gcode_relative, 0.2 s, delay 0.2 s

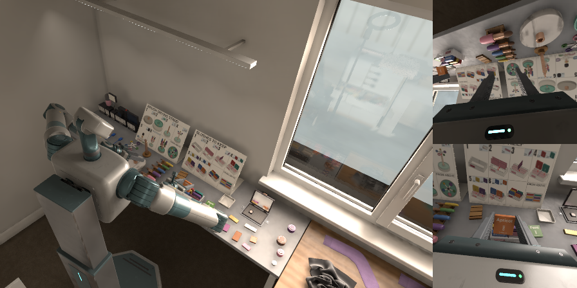R 536 -175 150, 83 -8 -55, -14 -99 -5, 57. L 529 190 185, 68 -36 -64, 35 92 -14, 60. Base. Camera -531 -797 1560, 69 30 -65, 47 -88 9

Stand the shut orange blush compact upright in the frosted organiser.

T1 G91 G1 X-5.2 Y-18.5 Z-3.3 A-2.1 B-11.0 C0.6 S47.7
